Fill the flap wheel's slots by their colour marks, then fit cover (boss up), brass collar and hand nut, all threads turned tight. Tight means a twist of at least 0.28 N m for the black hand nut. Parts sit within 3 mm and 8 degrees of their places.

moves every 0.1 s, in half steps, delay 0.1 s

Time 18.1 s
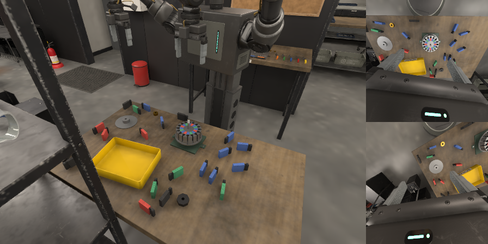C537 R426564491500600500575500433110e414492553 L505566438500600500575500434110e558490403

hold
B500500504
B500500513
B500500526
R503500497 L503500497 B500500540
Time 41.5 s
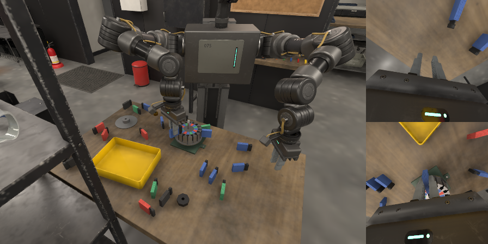C537 R488636409500600500437500578011e438542434 L581641368500600500494500600025e620548411

R500536500 L405514532
R500538500 L411514531
R500532500 L418512529
R499524502 L438508522500498500500
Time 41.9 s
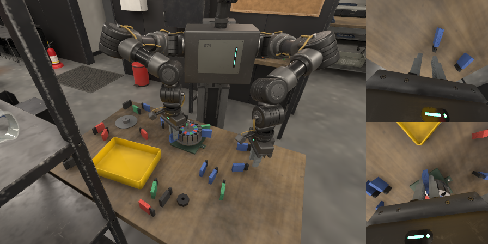C537 R488643409500600500437500578011e438547433 L563644374500600500494500600025e608551410

R500512500500500500510 L458506515
R500506500500500500508 L478504508
hold
hold
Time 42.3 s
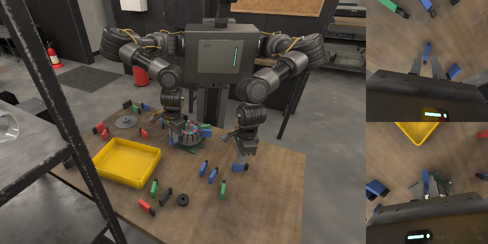C537 R488646409500600500437500578016e438549432 L553645378500600500493500600025e600552410

hold
R502498501
R502494501
R502478501
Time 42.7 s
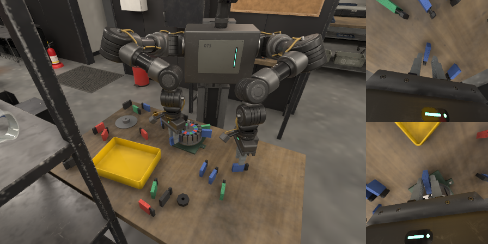C537 R488646409500600500437500578019e438549432 L553645378500600500493500600025e600552410

R499460502
R489434504500494500500e492448522
R478414508500486500506
R463404511500480500500
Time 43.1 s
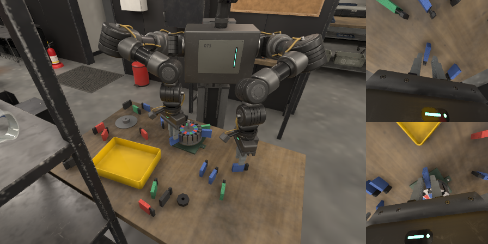C537 R487639410500600500436500577019e437544434 L553645378500600500493500600025e600552410

R449408518502476501500
R434414521502476501500
R424424521500474500500
R413448520500474500500
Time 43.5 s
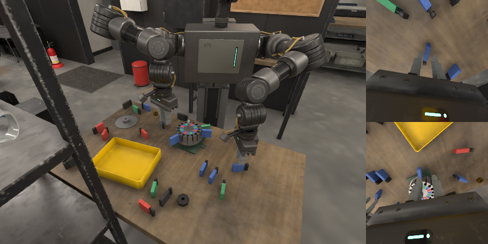C537 R478620413500600500425500566025e429532445 L553645378500600500493500600025e600552410

R401474518500474500500e442484569
R397508510502476501500e447502557
R399534504502476501500e448524543
R406556499502474501500e452540528
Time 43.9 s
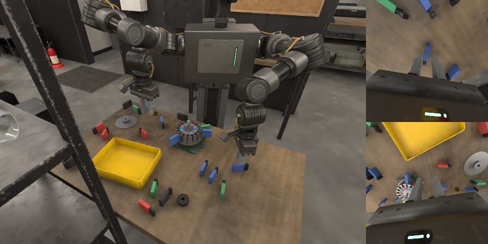C537 R459614416500600500415501552025e417529458 L553645378500600500493500600025e600552410

R412566498499474502500
R412570501499474502500 L500500500
R411566508499476502500
R409560517500476500500
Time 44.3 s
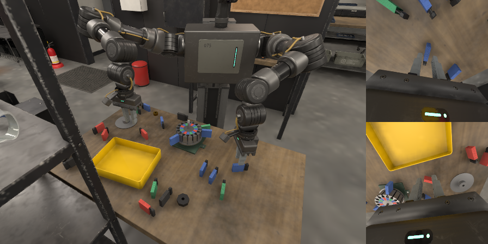C537 R440627416500600500407500536025e407538464 L553645378500600500493500600025e600552410

R407554523500474500500
R404548531500474500500
R406542535499474502500
R409536540499476502500
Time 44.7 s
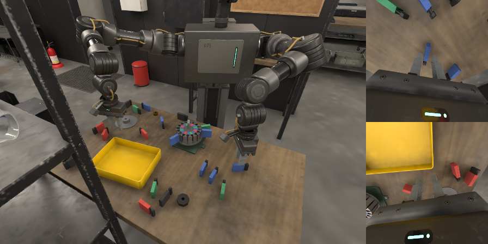C537 R421638420500600500402500519025e399547473 L553645378500600500493500600025e600552410

R418530539499478502500e467544558
R435520533500482500500e474536548
R454514525500488500500
R477506512
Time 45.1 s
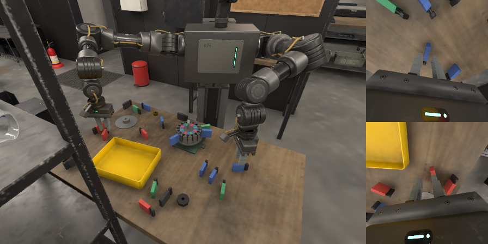C537 R405644428500600500400500504025e392556484 L553645378500600500493500600025e600552410

R492502504500498503500
hold
hold
hold
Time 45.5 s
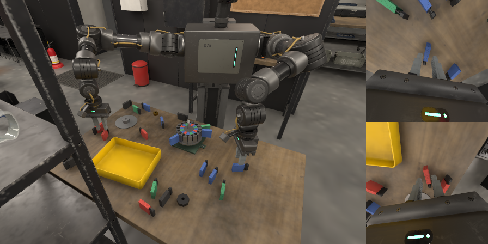C537 R402645429500600500400500501025e391557486 L553645378500600500493500600025e600552410

L499516502
L499532502
L500544500500498500500
L500544500
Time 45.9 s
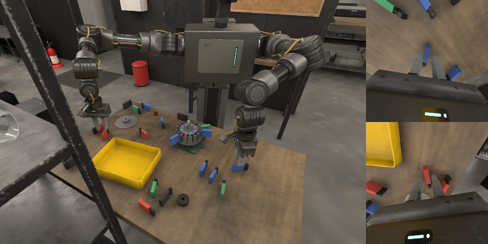C537 R402645430499600500400499501025e391557486 L553648378500600500493500600025e600554410

L500538500
L500526500
L500512500
hold
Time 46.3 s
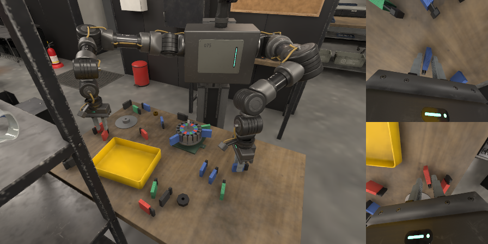C537 R402645429499600500400499501025e391557486 L553656378500600500492500600025e599560409

L500500500
L500500500500500500475
hold
hold
L502500501
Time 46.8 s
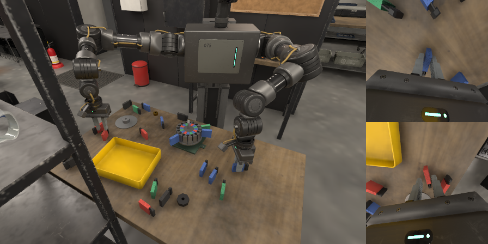C537 R402645429499600500400499501025e391557486 L552656378500600500492500600011e599560409

hold
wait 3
L500498500
L500484500
L500462500
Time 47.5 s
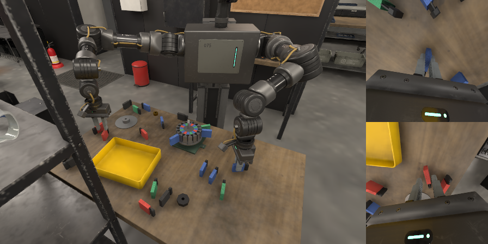C537 R402645429499600500400499501025e391557486 L553656378500600500492500600011e599560409

L497436503500498500500e504452508
L492418507500492500500e503440512
L483414512500480500500
L475420518500470500500
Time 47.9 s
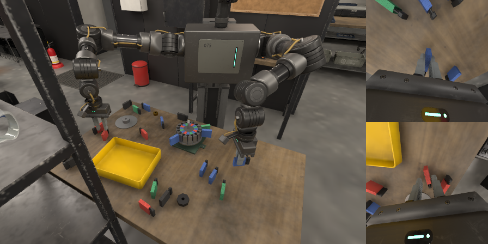C537 R402645429499600500400499501025e391557486 L552645378500600500490500599011e600552411

L464430525500464500500
L457440532500462500500e472460516
L445458540500462500500e462464518
L438476545500462500500
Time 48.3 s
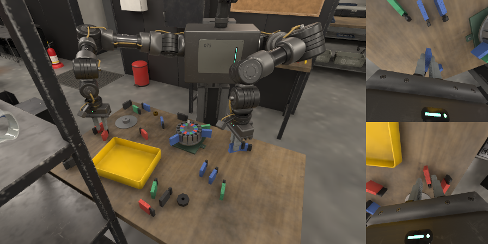C537 R402645429499600500400499501025e391557486 L545631383500600500467500594011e597543413

L436502548502462501500
L438522548502464501500e453508508
L442532546500464500500e451510510
L443530549500462500500
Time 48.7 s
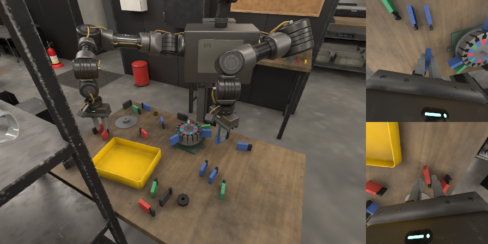C537 R402645429499600500400499501025e391557486 L533630393500600500444500583011e588542416

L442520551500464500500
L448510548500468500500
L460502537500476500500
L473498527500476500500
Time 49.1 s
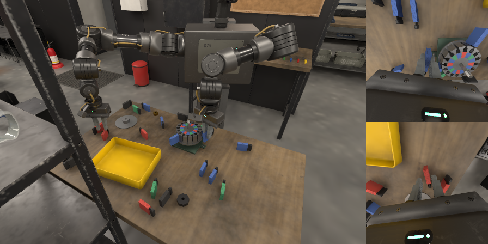C537 R402645429499600500400499501025e391557486 L521634402500600500425500566011e578546418

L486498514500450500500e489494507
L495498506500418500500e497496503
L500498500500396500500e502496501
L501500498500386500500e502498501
